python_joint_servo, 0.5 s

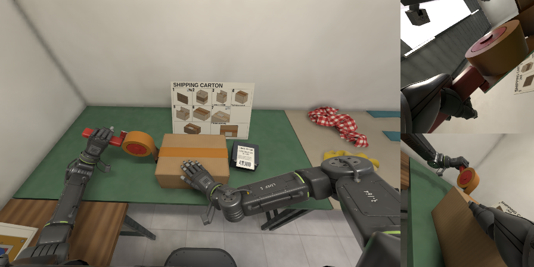R joints 60 34 -114 123 -19 -58 91, 375 28 870, 29 25 -92, 71 59 38, 25, tips 47 87 62, 23 120 81, 4 129 85, -15 121 82, -33 103 72. L joints 4 30 8 72 -18 67 12, 537 358 1008, 97 -19 14, 23 60 -76, 0, tips 11 -22 107, 17 -28 86, 4 -25 70, -11 -34 71, -17 -26 68. Torso joints 779. Base. Camera 129 3 1448, 66 1 -75, 2 -100 0
right.servo_j([1.048, 0.586, -1.982, 2.151, -0.323, -1.004, 1.583])
right.gripper.move(0.025)
right.move_thumb(0.047, 0.087, 0.062)
right.move_index(0.023, 0.120, 0.081)
right.move_middle(0.004, 0.129, 0.085)
right.move_ring(-0.015, 0.121, 0.082)
right.move_little(-0.033, 0.103, 0.072)
left.servo_j([0.072, 0.524, 0.143, 1.265, -0.306, 1.162, 0.202])
left.gripper.move(0.000)
left.move_thumb(0.011, -0.022, 0.107)
left.move_index(0.017, -0.028, 0.086)
left.move_middle(0.004, -0.025, 0.070)
left.move_ring(-0.011, -0.034, 0.071)
left.move_little(-0.017, -0.026, 0.068)
torso.move(0.779)
base.move(0.000, 0.000, 0.000)

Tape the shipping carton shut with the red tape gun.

right.servo_j([1.061, 0.574, -1.989, 2.137, -0.267, -0.995, 1.570])
right.gripper.move(0.011)
right.move_index(0.022, 0.116, 0.086)
right.move_middle(0.004, 0.120, 0.094)
right.move_ring(-0.011, 0.111, 0.092)
right.move_little(-0.033, 0.105, 0.069)
left.servo_j([0.102, 0.577, 0.170, 1.198, -0.268, 1.197, 0.258])
left.move_thumb(0.010, -0.043, 0.103)
left.move_index(0.017, -0.022, 0.078)
left.move_middle(0.005, -0.023, 0.065)
left.move_ring(-0.012, -0.033, 0.066)
left.move_little(-0.013, -0.022, 0.059)
